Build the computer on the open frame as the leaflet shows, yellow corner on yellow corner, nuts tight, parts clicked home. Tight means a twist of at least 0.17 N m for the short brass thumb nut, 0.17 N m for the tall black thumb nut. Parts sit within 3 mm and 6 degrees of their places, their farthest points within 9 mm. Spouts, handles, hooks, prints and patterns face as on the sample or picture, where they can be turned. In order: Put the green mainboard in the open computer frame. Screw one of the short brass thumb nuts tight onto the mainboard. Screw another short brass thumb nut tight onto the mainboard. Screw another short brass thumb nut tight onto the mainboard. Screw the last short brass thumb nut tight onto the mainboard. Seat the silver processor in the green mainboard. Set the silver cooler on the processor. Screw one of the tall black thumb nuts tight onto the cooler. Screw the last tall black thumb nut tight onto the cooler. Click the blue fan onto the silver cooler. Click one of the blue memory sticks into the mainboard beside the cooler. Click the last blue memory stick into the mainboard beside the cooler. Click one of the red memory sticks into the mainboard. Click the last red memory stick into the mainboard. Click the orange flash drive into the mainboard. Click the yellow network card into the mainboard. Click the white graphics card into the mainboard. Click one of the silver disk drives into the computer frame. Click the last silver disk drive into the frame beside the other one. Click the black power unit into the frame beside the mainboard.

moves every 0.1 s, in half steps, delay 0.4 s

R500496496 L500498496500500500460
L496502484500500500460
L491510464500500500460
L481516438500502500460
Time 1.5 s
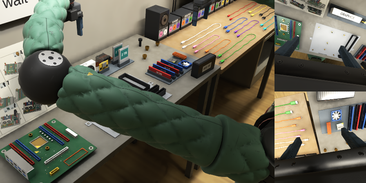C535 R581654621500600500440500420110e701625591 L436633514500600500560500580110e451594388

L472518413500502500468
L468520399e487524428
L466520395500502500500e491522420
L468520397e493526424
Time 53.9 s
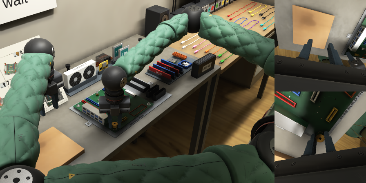C535 R481704475500600500600500499022e564629568 L427669453501600500565500576043e451617329

hold
R502498500500472500510
R502498500500442500509
R502498500500418500500
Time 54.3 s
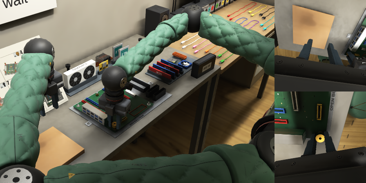C535 R481704475500600500591500459022e564629568 L427669453501600500565500576043e451617329

R502498500500402500500
R504496500500396500500e496510498
R504496500500394502500
R504496500500394502500
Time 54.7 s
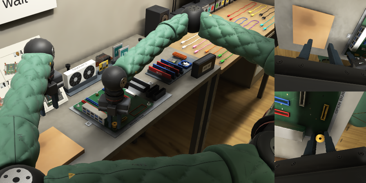C535 R481704475500600500599500487031e564629568 L427669453501600500565499576043e451617329

R504498500500394500500
R502498500500392500500e494508496
R502498500500392500500
R502496500500394500500
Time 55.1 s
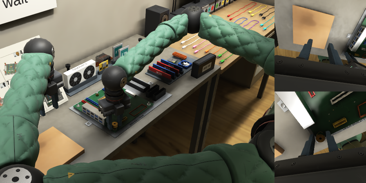C535 R481704475500600500579500562031e564630568 L427669453501600500565500576043e451616329

R504498500500394500500
R504496500500394502500
R502496500500394502500e496506496
R502498500500394500500
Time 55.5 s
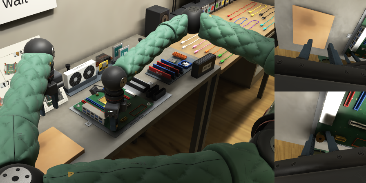C535 R481704475500600500508500600031e564630568 L427669453501600500565500576043e451616329

R502498500500394500500
R502494500500394500500
R504498502500394500500e494506496
R504498500500394502500
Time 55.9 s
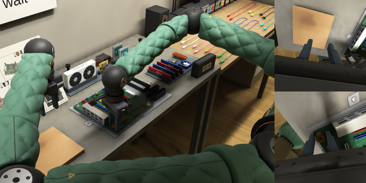C535 R481704475500600500441500581031e564631568 L427669453500600500565499576043e451617329

R504498500500396502500
R504498500500410500500
R502496500500436500469
R502496500500490500500
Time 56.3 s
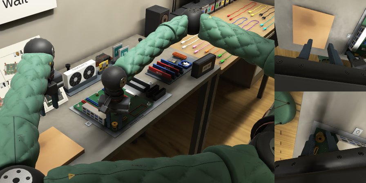C535 R480703475500600500400500503031e564631568 L427669453500600500565500576043e451617329

R502496500500542500500
R502496500500576500500e494502496
R502496500500594500500
R502496500500602500500
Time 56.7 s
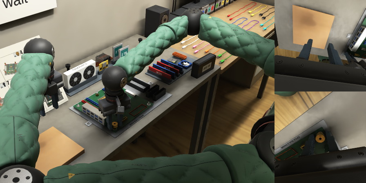C535 R481704475500600500414500449031e564632568 L427669453501600500565499576043e451617329

R502496500500606500500e494502494
R502496500500604500500
R502496500500602500500
R502496500500602500500
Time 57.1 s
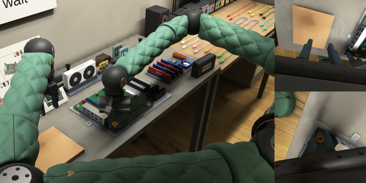C535 R481704475500600500400500507021e564632568 L427669453501600500565500576043e451616329

R502498500500602500500
R502498500500604500500
R502498500500602500500
R502498500500592500500e494500496
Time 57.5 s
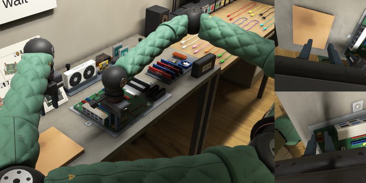C535 R481704475500600500428500569021e564631568 L427669453501600500565499576043e451618329

R502496500500578500500
R502496500500564500500
R502496500500556500500
R502496500500550500500
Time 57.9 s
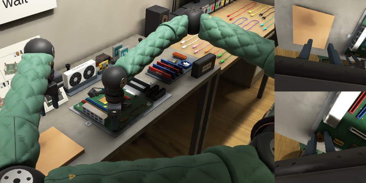C535 R481704475500600500497500600021e564631568 L427669453500600500565499576043e451617329

R502496500500550500500
R502496500500550500500
R502496500500550500500
R502496500500550500500
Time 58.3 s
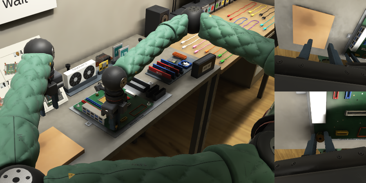C535 R481704475500600500551500586021e564630568 L427669453501600500565500576043e451617329

R502496500500550500500
R502496500500550500500e494504496
R502496500500548500500
R502496500500536500500
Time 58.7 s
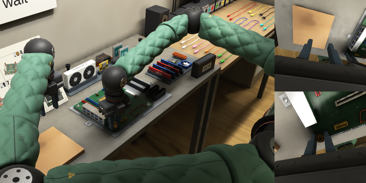C535 R481704475500600500580500560021e564630568 L427669453501600500565500576043e451617329

R504496500500484500500
hold
hold
hold
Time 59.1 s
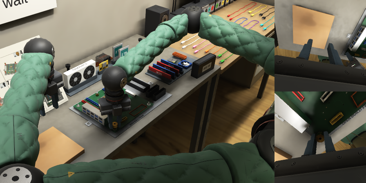C535 R481704475500600500596500529021e564630568 L427669453501600500565500576043e451616329

hold
R504496500500510500500
R504496500500520500500
R504496500500518500500
hold
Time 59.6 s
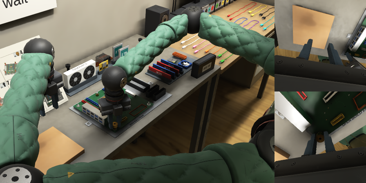C535 R481704475500600500593500538021e564630568 L427669453501600500565499576043e451616329

hold
R504496500500500500500
hold
hold
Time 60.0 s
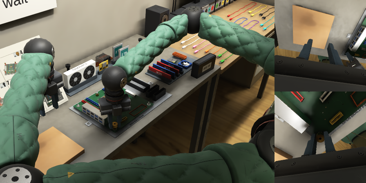C535 R481704475500600500596500529021e564630568 L427669453501600500565499576043e451616329

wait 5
R504496500500500500513
hold
hold
R502498500
hold
hold
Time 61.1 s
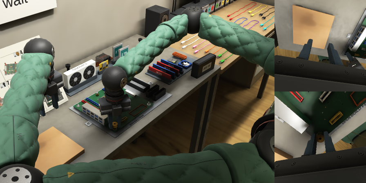C535 R481704475500600500596500529031e564630568 L427669453501600500565499576043e451616329

hold
R504468500500502500500
R504440502
R506432514500494502500
R510436528500486500500
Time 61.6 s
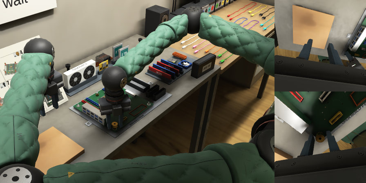C535 R481704475500600500596500529034e564630568 L427669453501600500565499576043e451616329

R517452558500472500500
R522468586500460500500
R526480604500454500500
R528488607500450500510
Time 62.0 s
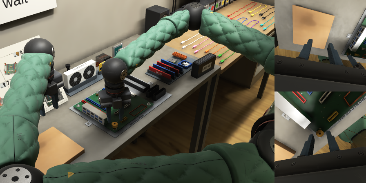C535 R481694476500600500595500530034e566625569 L427669453501600500565499576043e451616329

R528492603500450500500e565508539
R526494606500450500500
R526496604502450500500
R528498609502448500500
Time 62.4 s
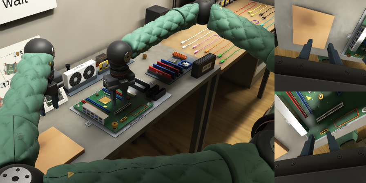C535 R485687493500600500584500555034e578623578 L427669453501600500565500576043e451616329

R528498609500448500500
R528500605500450500500
R526502602500450500500e552512519
R526502602500450500500e552508517
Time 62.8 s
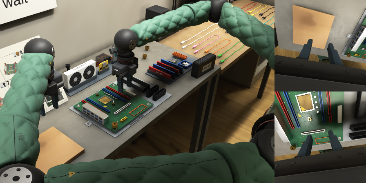C535 R490686516500600500557500582044e594624587 L427669453500600500565499576043e451616328

R528502607502450500500
R528504607502450500500
R528504607500450500500
R528506609500450500500
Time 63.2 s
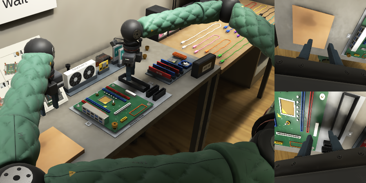C535 R495686540500600500521500598044e610626594 L427669453500600500565500576043e451616328

R526506606500450502500
R526506604502448502500e526506504
R528506605502448500500
R528506607502450500500
